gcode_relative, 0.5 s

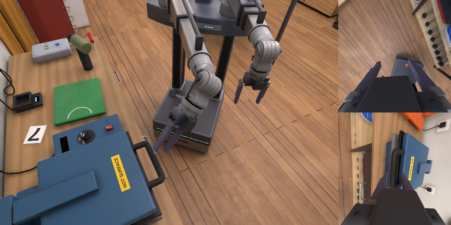R 884 108 1016, 60 -36 -71, 51 -51 69, 36. L 519 341 947, 0 0 -100, 34 -94 0, 80. Camera 1193 249 1596, -60 -22 -77, -35 94 -1

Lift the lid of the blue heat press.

T1 G91 G1 X-0.4 Y-0.1 Z-1.9
T2 G91 G1 X-0.4 Y-0.3 Z-3.1
